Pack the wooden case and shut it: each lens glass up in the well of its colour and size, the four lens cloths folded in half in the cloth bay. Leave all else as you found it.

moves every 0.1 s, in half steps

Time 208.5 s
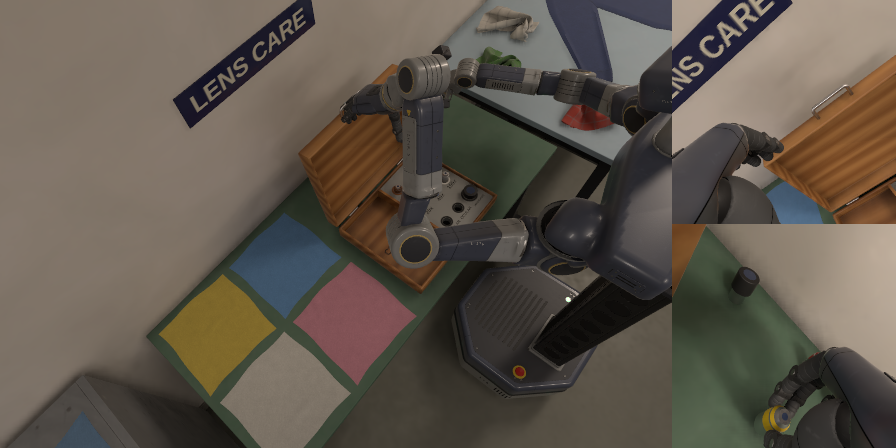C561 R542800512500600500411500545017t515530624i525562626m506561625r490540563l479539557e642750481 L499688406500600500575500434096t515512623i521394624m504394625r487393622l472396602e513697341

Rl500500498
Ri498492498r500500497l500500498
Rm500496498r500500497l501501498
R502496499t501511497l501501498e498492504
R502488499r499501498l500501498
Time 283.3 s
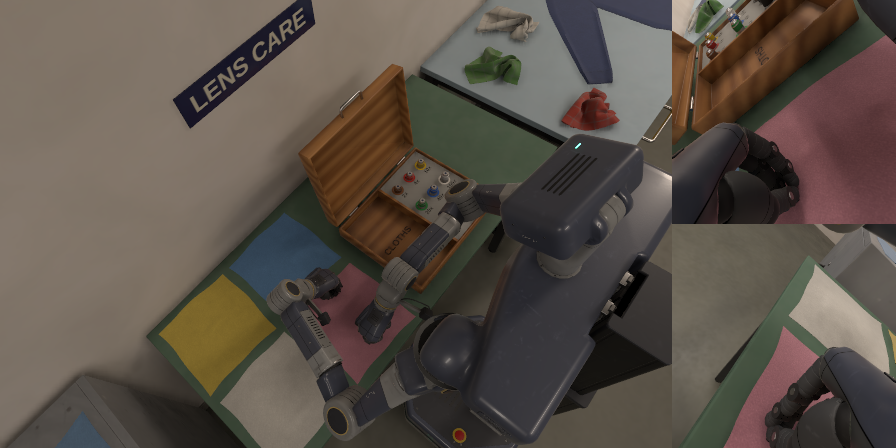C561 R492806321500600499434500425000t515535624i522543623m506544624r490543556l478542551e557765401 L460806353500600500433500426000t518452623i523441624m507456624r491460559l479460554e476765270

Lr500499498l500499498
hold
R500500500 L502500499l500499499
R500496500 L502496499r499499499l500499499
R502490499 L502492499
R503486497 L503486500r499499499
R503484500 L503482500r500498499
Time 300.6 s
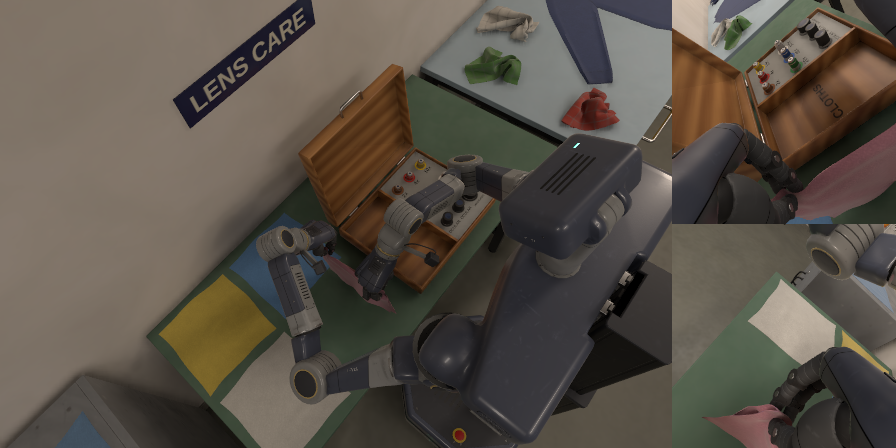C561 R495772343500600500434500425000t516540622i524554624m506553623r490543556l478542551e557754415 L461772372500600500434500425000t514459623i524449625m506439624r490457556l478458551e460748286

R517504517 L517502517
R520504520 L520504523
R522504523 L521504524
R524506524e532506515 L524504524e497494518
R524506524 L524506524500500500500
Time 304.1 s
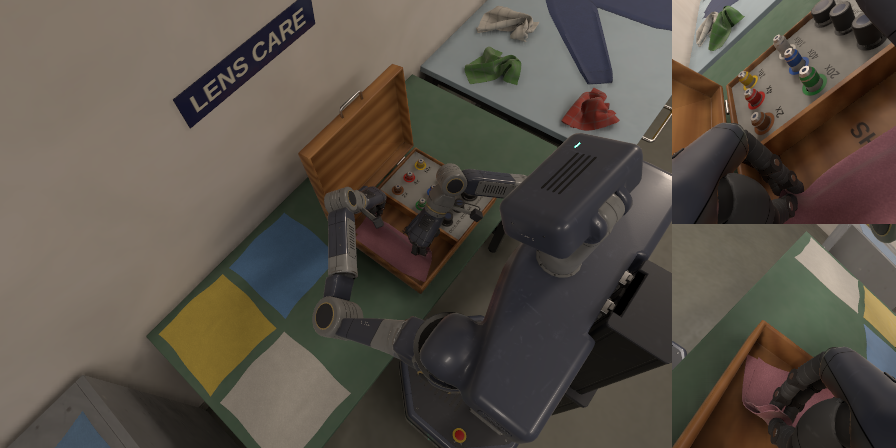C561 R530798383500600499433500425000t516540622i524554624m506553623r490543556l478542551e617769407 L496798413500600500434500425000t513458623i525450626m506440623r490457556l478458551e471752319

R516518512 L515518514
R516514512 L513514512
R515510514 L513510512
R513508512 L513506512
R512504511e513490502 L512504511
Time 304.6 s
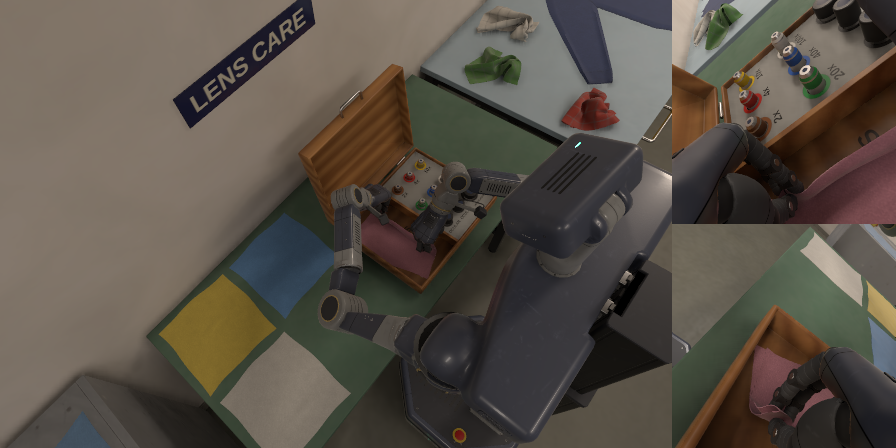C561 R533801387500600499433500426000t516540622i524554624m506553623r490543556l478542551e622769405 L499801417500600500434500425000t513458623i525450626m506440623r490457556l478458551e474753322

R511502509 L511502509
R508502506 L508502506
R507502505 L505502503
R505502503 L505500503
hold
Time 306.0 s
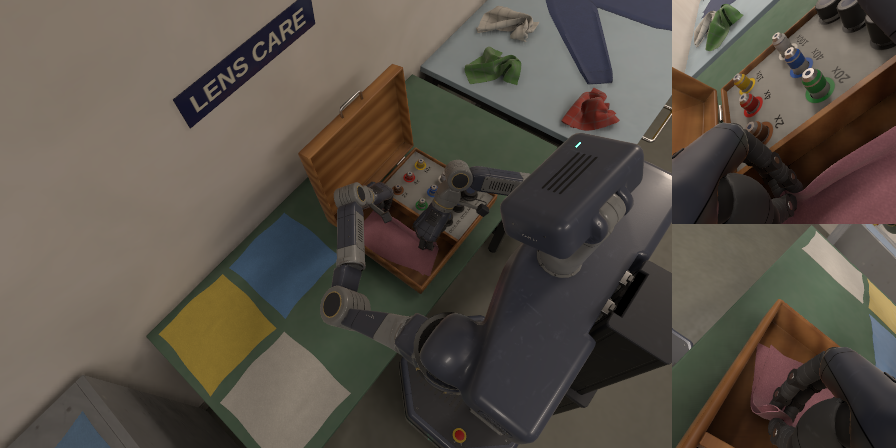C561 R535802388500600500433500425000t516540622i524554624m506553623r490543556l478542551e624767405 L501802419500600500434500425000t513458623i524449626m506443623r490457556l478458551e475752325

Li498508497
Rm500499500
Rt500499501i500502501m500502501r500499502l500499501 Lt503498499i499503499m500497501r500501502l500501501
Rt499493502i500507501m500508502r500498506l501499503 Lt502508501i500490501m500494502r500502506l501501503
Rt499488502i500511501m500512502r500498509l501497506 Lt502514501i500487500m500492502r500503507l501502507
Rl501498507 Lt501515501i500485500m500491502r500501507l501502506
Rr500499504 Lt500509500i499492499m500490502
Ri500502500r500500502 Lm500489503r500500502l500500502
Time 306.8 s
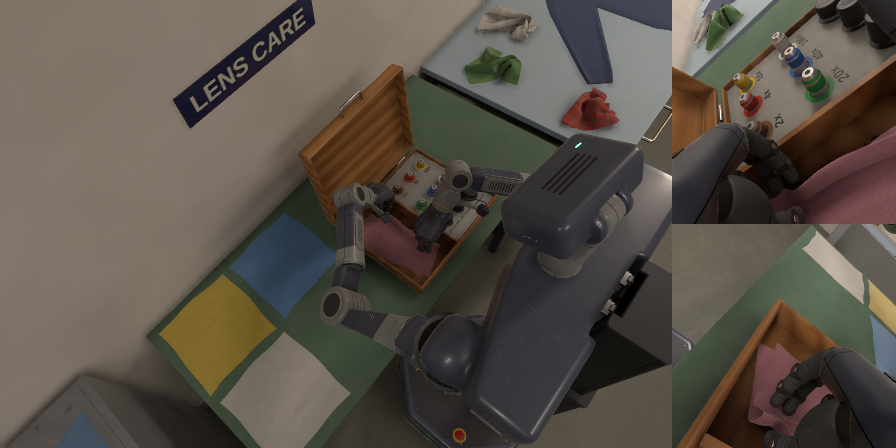C561 R535802388500600500433500425021t515529624i524565625m506565626r490540565l479539558e624767405 L501802419500600500434500425019t515472624i524435626m506441623r490460564l479461558e475752324

Rl500500501 Lm500488503r500500502l500500502
Lm500488503l500500501
Lt500500501m500487503
Lm499487503
Lm499486502
Lt500499500m499486502
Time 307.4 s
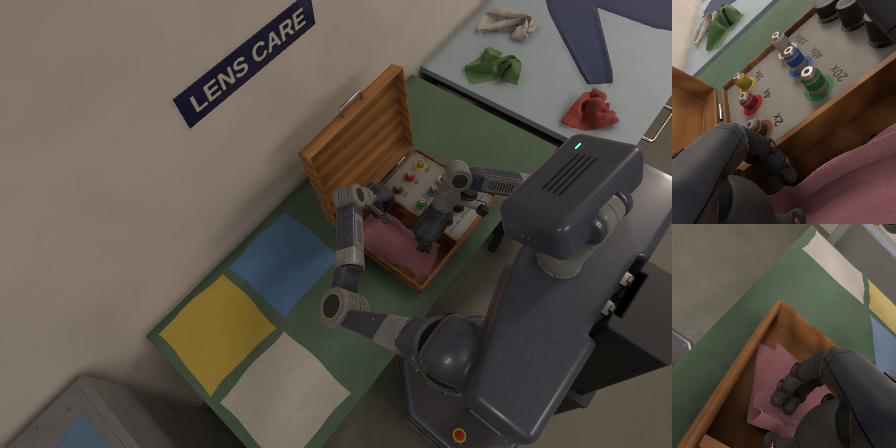C561 R535802388500600500433500425022t515528624i524565625m506566626r490540566l479539559e624767405 L500802418500600500434500425022t515473625i523434625m506437625r490460566l479461560e475752324

hold
Lm500486503
R503500503 Lm500486503
Lm500485503
hold
hold
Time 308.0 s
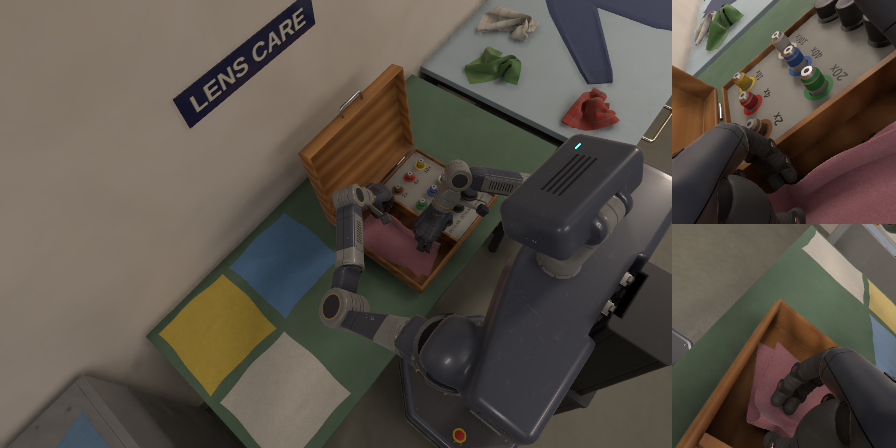C561 R535802388500600500433500425022t515528624i524565625m506566626r490540566l479539559e624767405 L500802418500600500434500425022t515472625i523434625m506436625r490460566l479461560e475752324

hold
R503496500 L508494506m499485502
R503490500 L508488506
R503482500 L508480503
R502474499 L507474502m500487502
R500466497 L506466500
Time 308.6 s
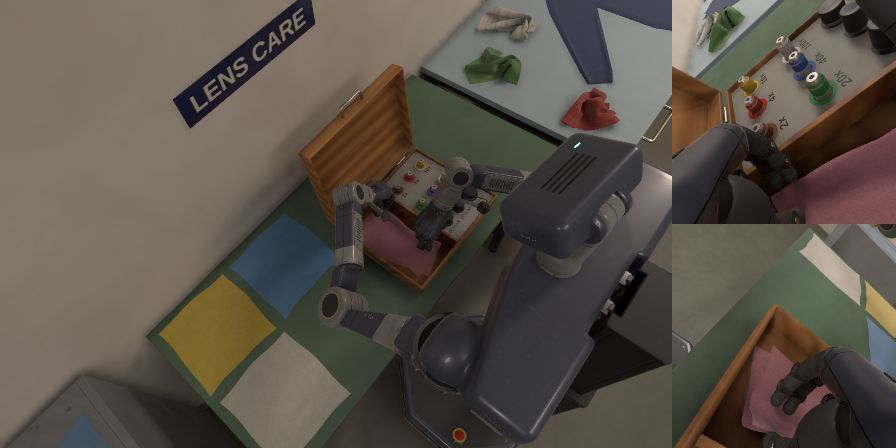C561 R535798388500600500433500426022t515528624i524565625m506566626r490540566l479539559e624767406 L500799418500600500434500425025t515472625i523434625m505430626r490460566l479461560e474751324

R499460496 L503458497m501492502
R498456491 L496454490m501503500
R493454485 L490452482m500511498e479480491
R483454475 L482452473m500511498
R475456466 L477456464m500507498
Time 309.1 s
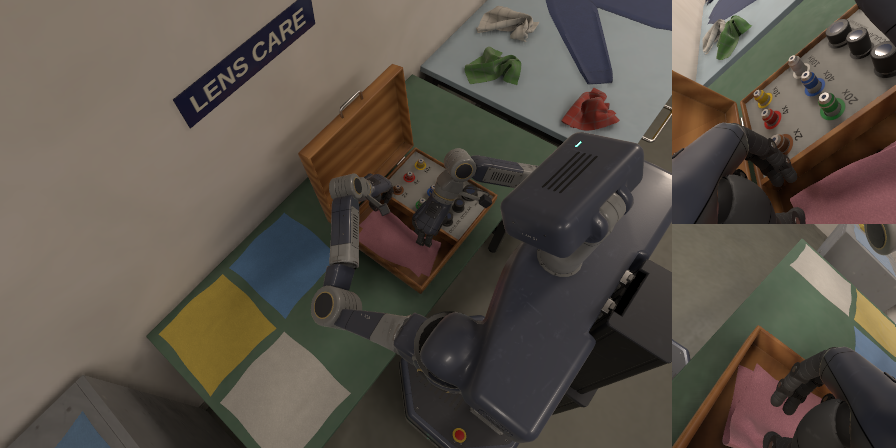C561 R533787386500600500433500426022t515528624i524565625m506566626r490540566l479539559e618765412 L499787416500600500434500425024t515472625i523434625m506431626r490460566l479461560e470747322

R470462457 L475460459m500503499
R469466452501500502500 L473464454
R468466451 L472466453
R469468452 L472468453
R472472458 L475470459
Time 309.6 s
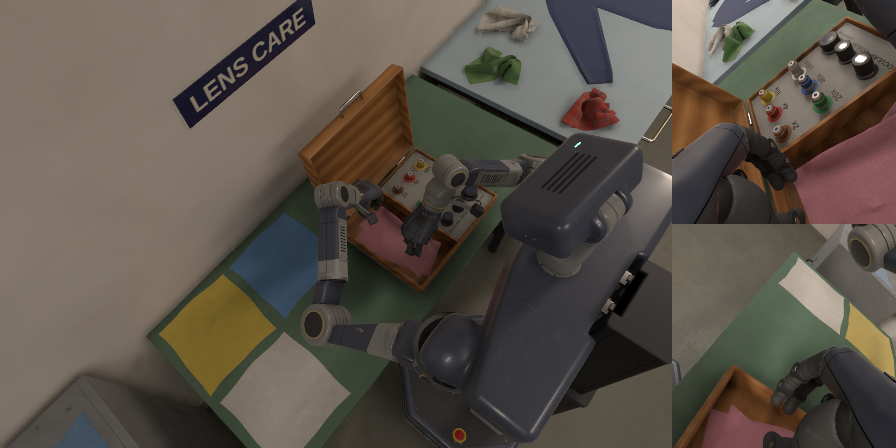C561 R524777374500600500433500425022t515528624i524565625m506566626r490540566l479539559e602763420 L491777404500600500434500425023t515472625i523434625m506434625r490460566l479461560e465747313

R476476463 L478474466e485488476
R479480470 L484480472
R485484476 L487484476
R490488482 L493488482
R494492490 L495492488
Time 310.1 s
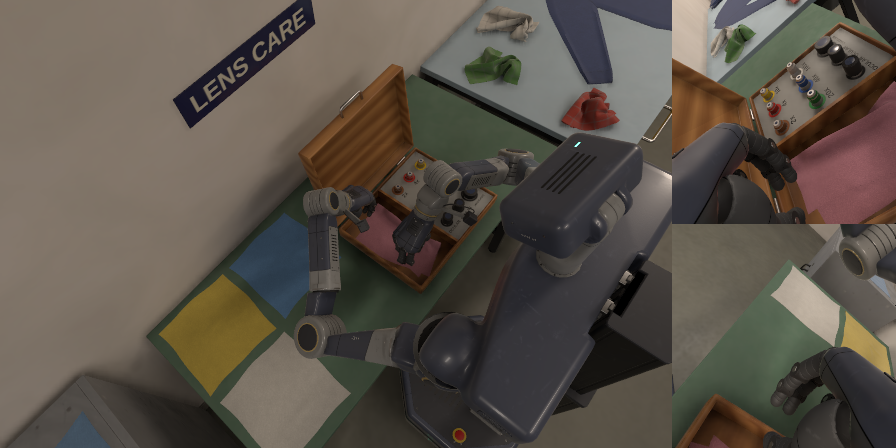C561 R519772366500600500433500425022t515528624i524565625m506566626r490540566l479539559e590759423 L486772397500600500434500425023t515472625i523434625m506434625r490460566l479461560e462746307

R498496494 L498496494
hold
hold
hold
R502500499500498500500
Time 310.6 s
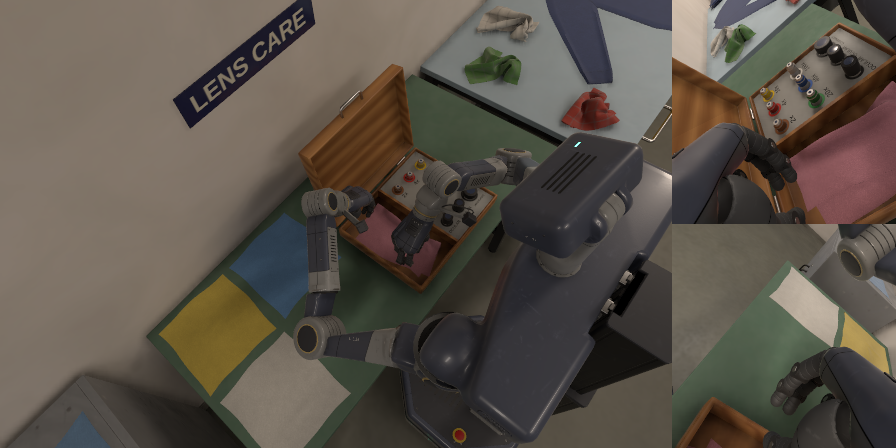C561 R518771366500600500433500425022t515528624i524565625m506566626r490540566l479539559e589759423 L486771396500600500434500425023t515472625i523434625m506434625r490460566l479461560e462745307

hold
L500500497
hold
hold
hold
L504504502t500496500i501504500m500505500
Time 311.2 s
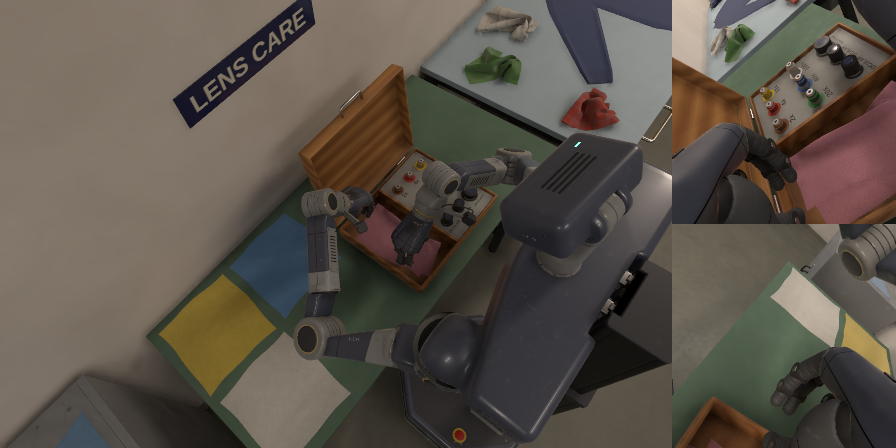C561 R518771366500600500434500425022t515528624i524565625m506566626r490540566l479539559e589759423 L486772396500600500434500425023t515472625i523435625m506434625r490460566l479461560e462746307

L508510506500502500500
L510518512500504500500t500499500i500499500m501500500
L514524519500504500500t500494498i499502499m500502499r500500499l500500499
L519532525500504500500t500499500i499500500m500500501r500499500l501500500
L523540530500506500500t500496499i500503500m500503500r500500499
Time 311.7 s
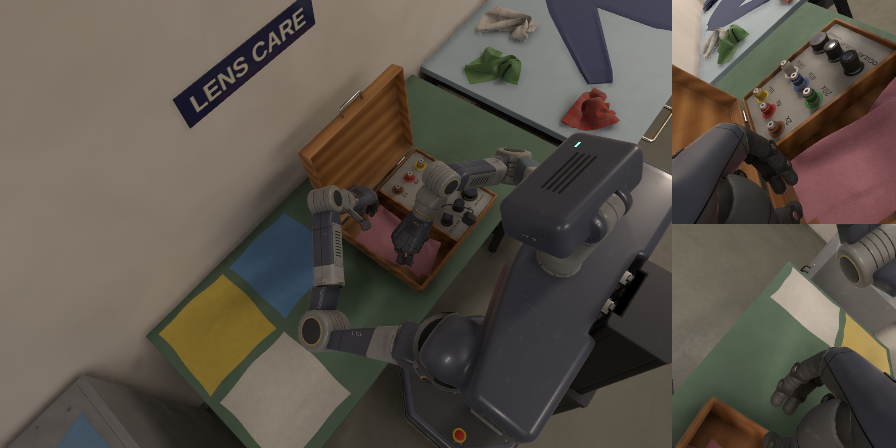C561 R518772366500600500434500425022t515528624i524565625m506566626r490540566l479539559e589759423 L489779402500600499431500428014t515467624i523438625m506438625r490460566l479461559e464747311

L522542531500506500500t501494499i500504500m500504499r500500497l500500498
L521542530500506500500t501491498i500505499m500505498r500500497l500500497
L517542522t500503501i500500501m500499500r500500501l500500501
L513542515501504502500i500498501r500500502l500500502
L508540509e509508508
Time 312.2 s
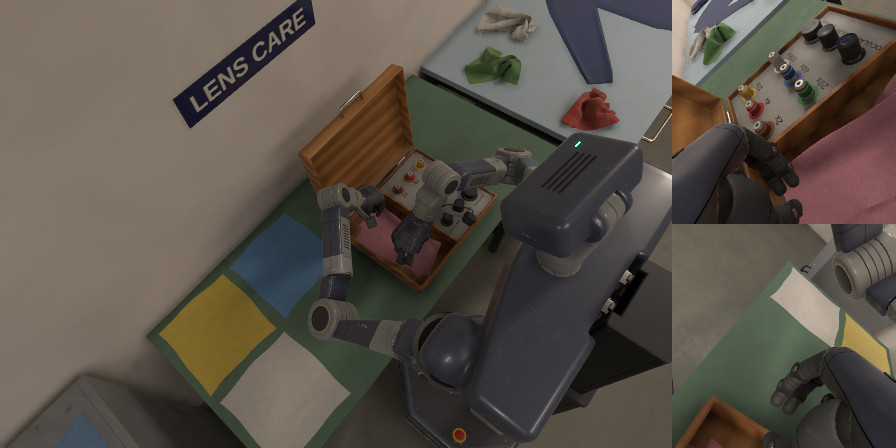C561 R518772366500600500434500425022t515528624i524565625m506566626r490540566l479539559e589759423 L494791408500600499427499431011t515466624i523440626m507439625r490460565l479461559e469750317

L505538506r500500501e507508505
Re500494506 L504534502
L502532499
L500528497
L500524497
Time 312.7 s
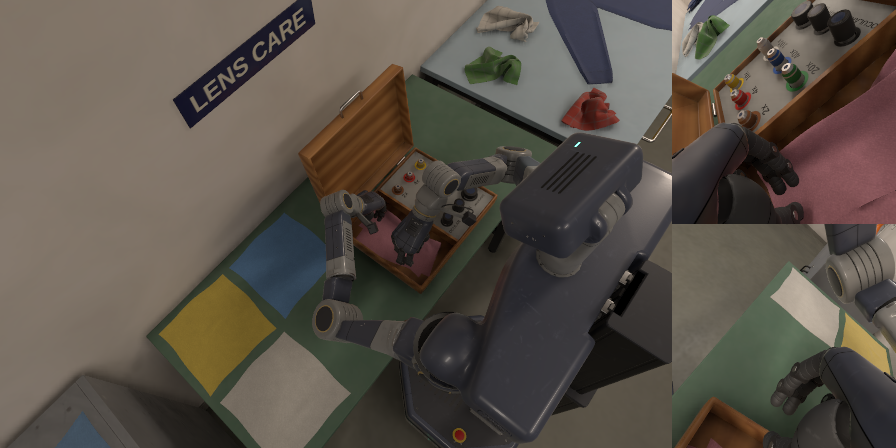C561 R518771366500600500434500425022t515528624i524565625m506566626r490540566l479539559e589758423 L494799409500600499427499431013t515467624i523439626m507439625r490460566l479461559e471753317

L502518499
L502514499
L502510499
L500506497
hold
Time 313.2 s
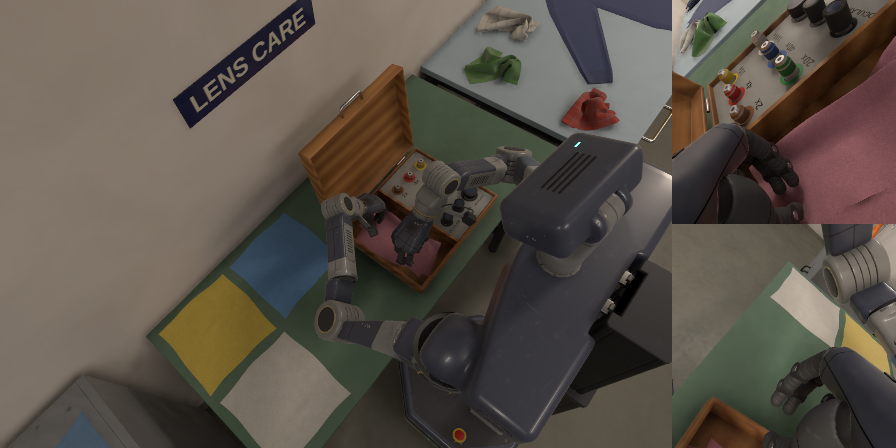C561 R518772366500600500434500425022t515528624i524565625m506566626r490540566l479539559e590758423 L494803409500600499427499431013t515467624i523439626m507439625r490460566l479461559e472754317

hold
hold
L502500499
L502502499
L502504499
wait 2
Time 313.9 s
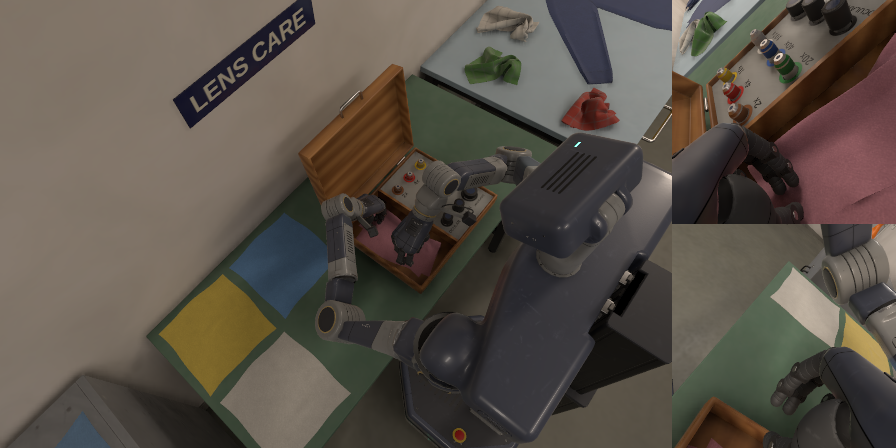C561 R518771366500600500434500425022t515528624i524565625m506566626r490540566l479539559e590758423 L494804409500600499427499431013t515467624i523439626m507439625r490460566l479461559e472754317

L502500496
L500500494i501499500
L499500493500498500500
L498500491500496500500
L498500489500494500500
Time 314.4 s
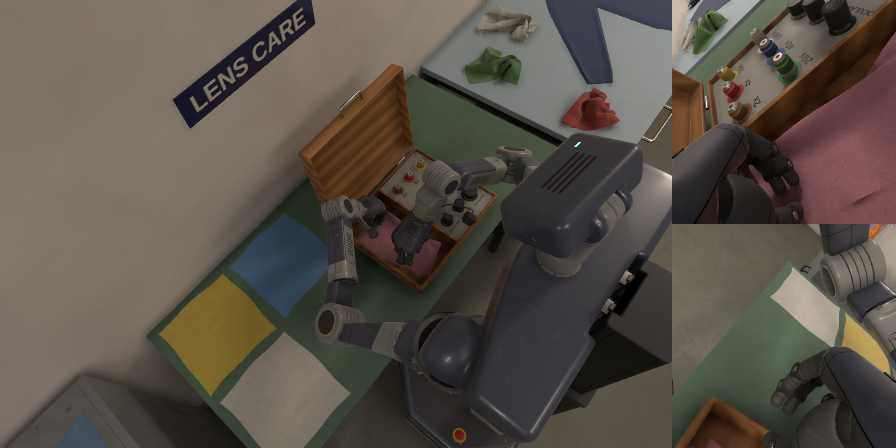C561 R518772366500600500434500425022t515528624i524565625m506566626r490540566l479539559e590758423 L494804408500600499429499430013t515467624i524439626m507439625r490460566l479461559e472755316

L497500487500494500500
L497500487500494500500t499501500i500500499
L496500490500496500500
L496500490500496500500
L498500491500496500500
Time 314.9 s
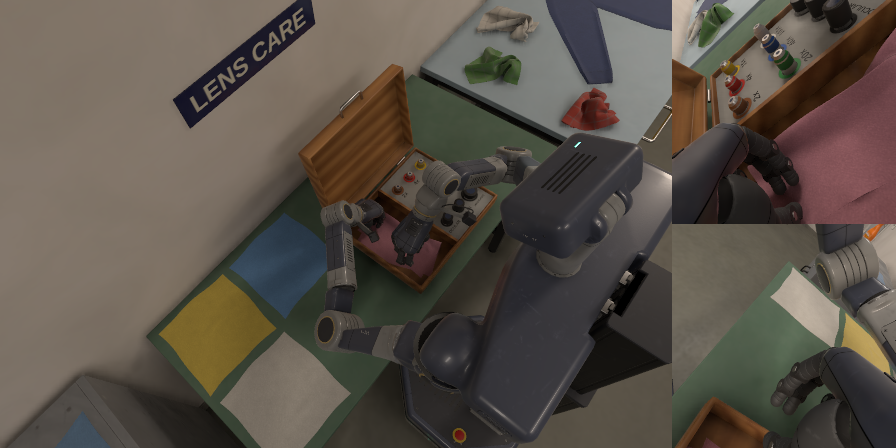C561 R518771366500600500434500425022t515528624i524565625m506566626r490540566l479539559e590758423 L493804405500600499432499427013t515467624i524439625m507439625r490460566l479461559e472757312

L499500493500496500500i500500501
L500500494
hold
Lt501502500
L500500497i499500500
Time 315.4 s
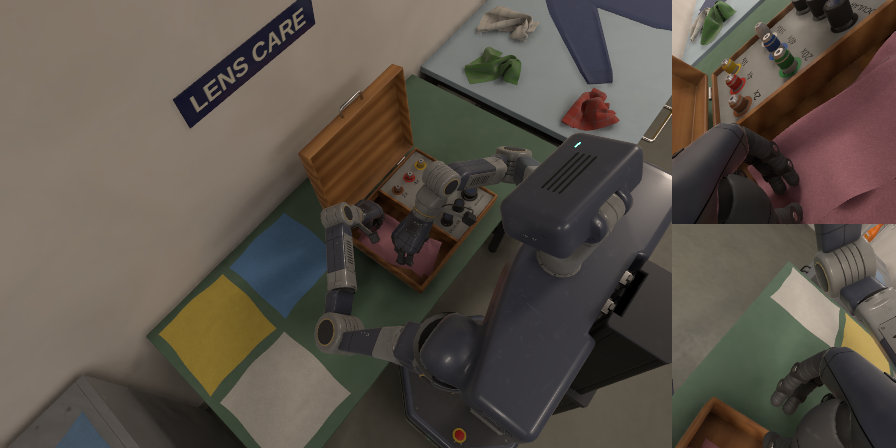C561 R518771366500600500434500425022t515528624i524565625m506566626r490540566l479539559e590758423 L492804405500600499433500425014t514467624i524439626m507439625r490460566l479461559e472757311

hold
Lt500501501
Li500501500
Lt500495499i500503499m500502499r500500499l500500499
L503502500t501492498i500505499m500504499r500500497l500500497
L503502503500502500500t500494498i500503499m500503499l501500497
L505500506500504500500t500499499i500501500m500501500r500500497
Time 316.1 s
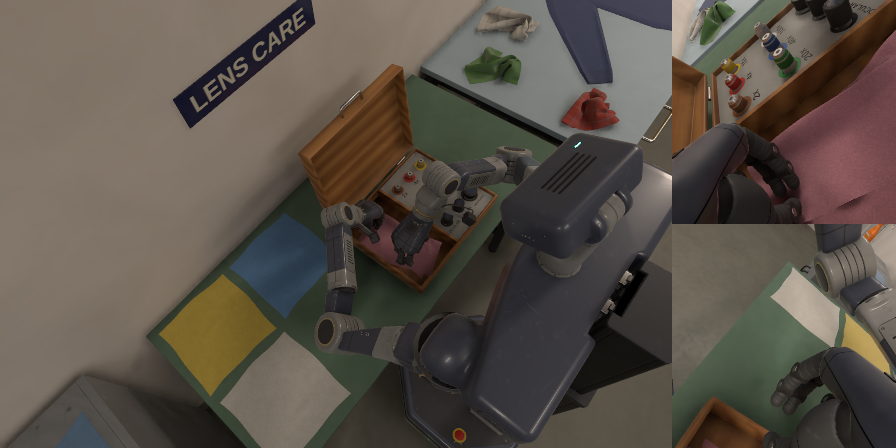C561 R518771366500600500434500425022t515528624i524565625m506566626r490540566l479539559e589758423 L493804405500600499433499426005t516462623i523443625m507442624r490460564l479461557e472757311

L507498508500504500500t500502501r500499498l500499498
L508498509501506502500m500499501
L508498512503508500500t500502501i500499501l500499500
L508500512502506499500r500500501l500501501
L508500509500506500500l500501502
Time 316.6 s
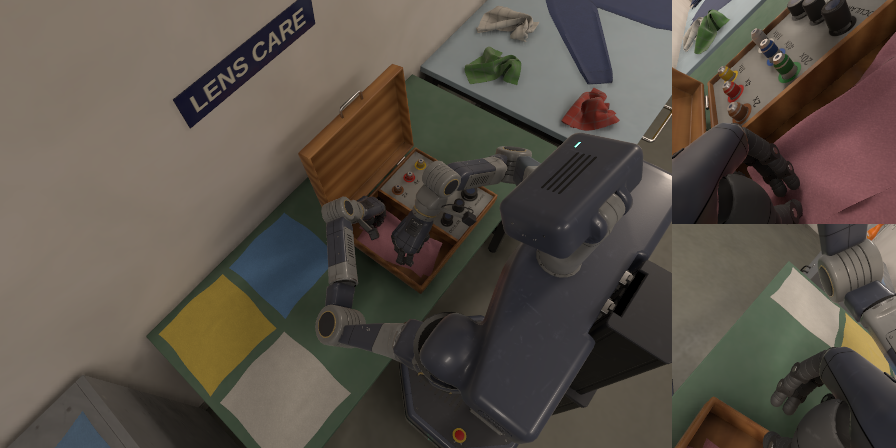C561 R518771366500600500434500425022t515528624i524565625m506566626r490540566l479539559e589758423 L494804408500600500429500430008t515465624i523443625m507441625r490459562l479460556e473756315

L508500509500508500500r500500502
L508500512500508500500
L508500512500506500500l501500501
L508500509500506500500r500500501
L507500508500506500500
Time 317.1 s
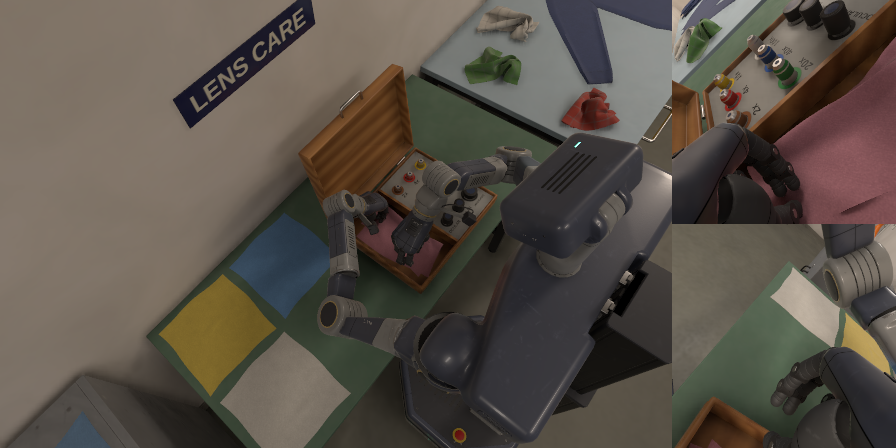C561 R518772366500600500434500425022t515528624i524565625m506566626r490540566l479539559e589758423 L496804411500600499424500435008t515465624i523443625m507441625r490459564l479461558e474754320

L505500506501504502500
L504500505501502502500l500500501
L503500503500502500500
hold
hold
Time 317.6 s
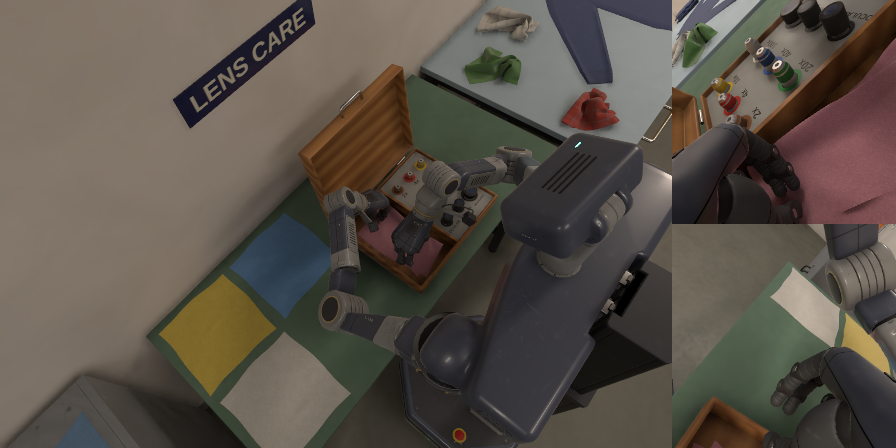C561 R518772366500600500434500425022t515528624i524565625m506566626r490540566l479539559e589758423 L497804413500600499423500437008t515465624i523443625m507441625r490459565l479461559e474753322

hold
L500496497
L500492497
L502488499e493490501
L499484498503498500500t500502500i500497500m500498500r500500502l500500501
L494486500508496501500
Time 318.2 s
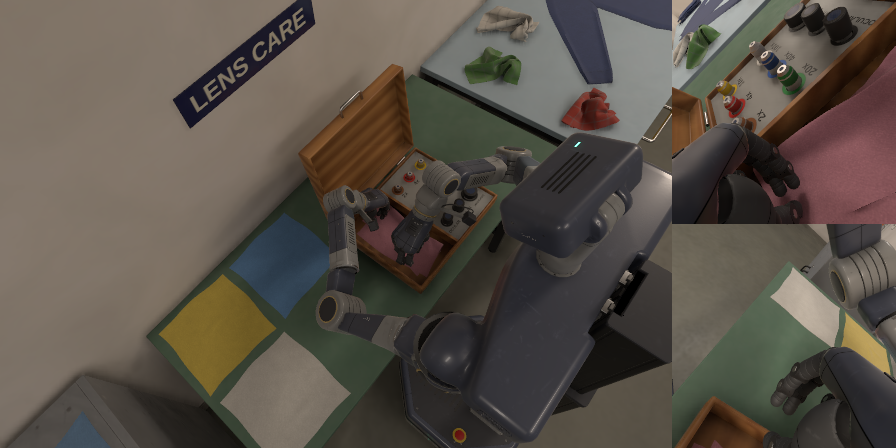C561 R518772366500600500434500425022t515528624i524565625m506566626r490540566l479539559e589759423 L497802413500600500423500436009t515466624i523442625m507441625r490459565l479461559e473752322

L490492501514492501500
L487496501517490501500
L486496502517490501500
L486498502518490503500
L486498502520488501500
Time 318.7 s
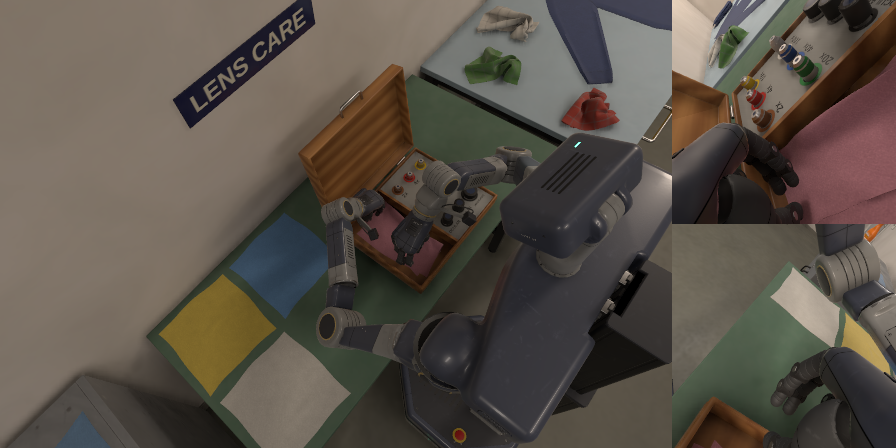C561 R518771366500600500434500425022t515528624i524565625m506566626r490540566l479539559e589758423 L493801414498599517429510430013t515467624i523439625m507439625r490459566l479461560e473757314

L486500502520488501500
L487500503517490501500
L490502501514492501500
L494506500510496502500
L499508498504498502500
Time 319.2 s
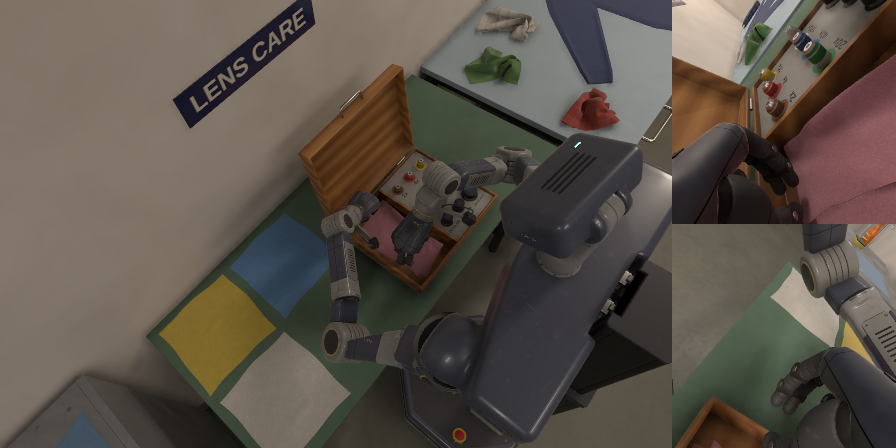C561 R518771366500600500434500425022t515528624i524565625m506566626r490540566l479539559e589758423 L490801416495596529435519427013t515467624i523439625m507439625r490459566l479461560e475762307

L502508499
L502508499
L502506499
hold
hold
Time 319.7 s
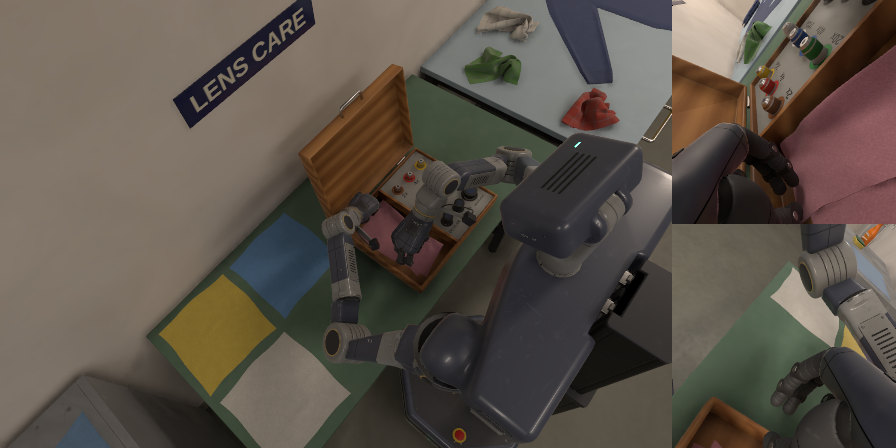C561 R518772366500600500434500425022t515528624i524565625m506566626r490540566l479539559e589758423 L489803416495596529435519427013t515467624i523439625m507439625r490459566l479461560e476763307

L500498497502500496500
L500498497505500493500
L499500498505500490500
L499500498506502489500
L499502498506502489500
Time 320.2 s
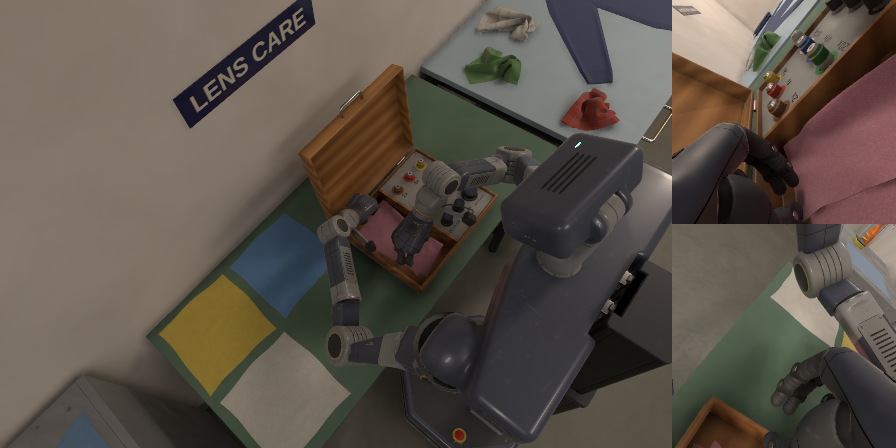C561 R518771366500600500434500425022t515528624i524565625m506566626r490540566l479539559e589758423 L489803416503594533436527428013t515467624i523439625m507439625r490459566l479461560e477765306

L499504496505500493500t500501501
L498504494502500496500
L496504493t500502501
L495504491
L494504490t500505501
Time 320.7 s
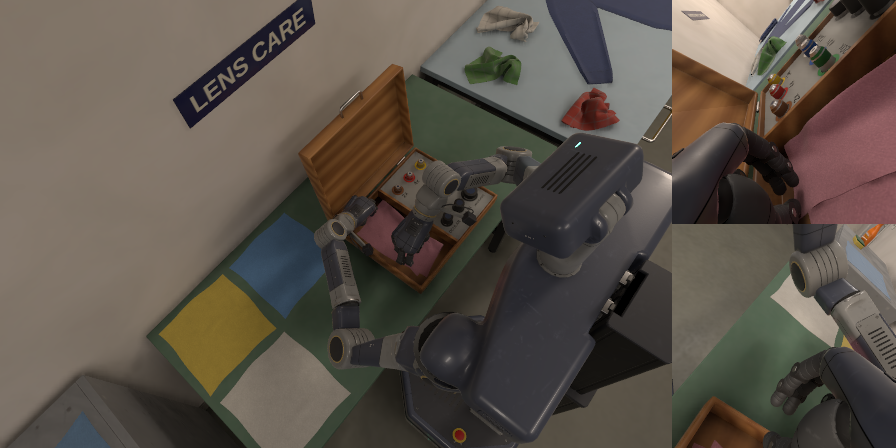C561 R518772366500600500434500425022t515528624i524565625m506566626r490540566l479539559e590759423 L488803415506594534437530429009t515464624i523439625m507439625r490459566l479461560e478766305

L492502488
L492502488t500507502
L494502490t500507502
L494504490t500508502
L493504492
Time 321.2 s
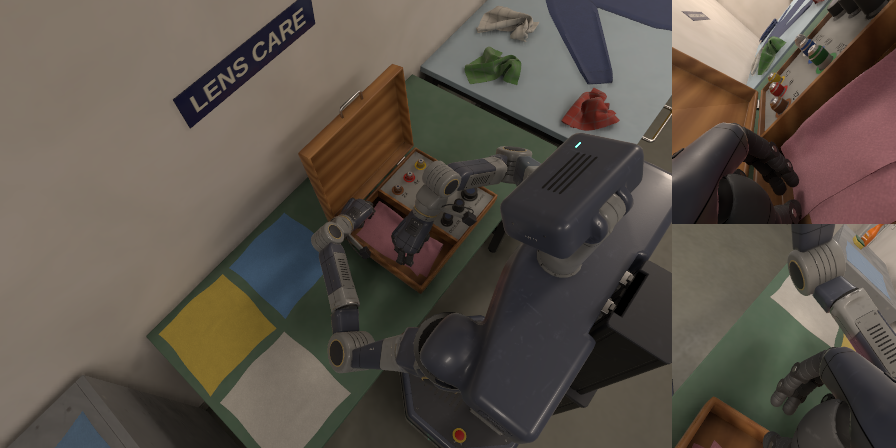C561 R519771366500600500434500425022t515528624i524565625m506566626r490540566l479539559e589758423 L487803413506594535437530429010t515464624i523439625m507439625r490459566l479461560e478766303

L495504494t501509501
hold
L499504496t501510502
hold
hold
L499506496498500501500t501509502e493496498
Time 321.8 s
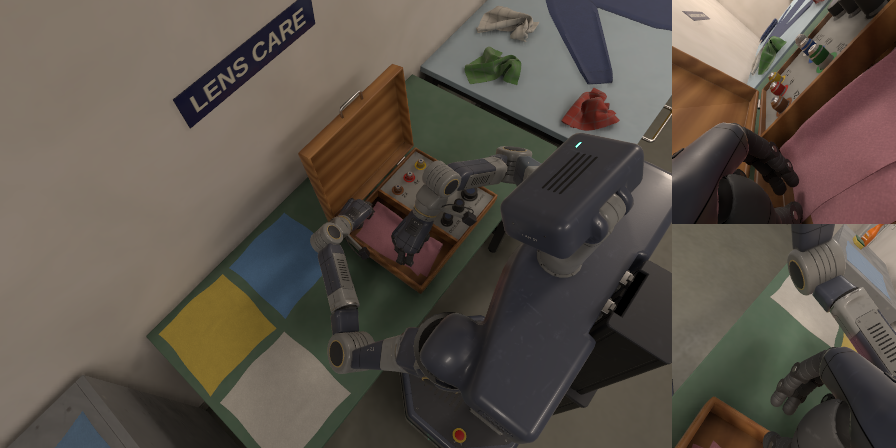C561 R519771366500600500434500425022t515528624i524565625m506566626r490540566l479539559e589758423 L486803412506594535437530429012t515467624i523439625m507439625r490459566l479461560e478766303

L498506494
L495504491497498503500
L494504490495498504500t501510502
L492504488494498502500
L491504489494498502500
